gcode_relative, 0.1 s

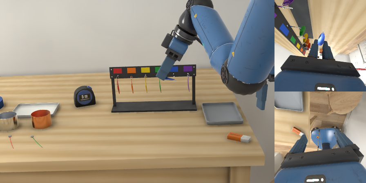R 455 46 93, 3 4 -100, 10 -99 -3, 94. L 624 335 153, 17 47 -86, -94 34 0, 19. Camera -517 567 537, 93 -12 -35, -15 -99 -5

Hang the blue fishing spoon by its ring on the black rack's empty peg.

T2 G91 G1 X6.5 Y-1.5 Z-1.3 A-0.1 B-0.1 C3.8 S0.0
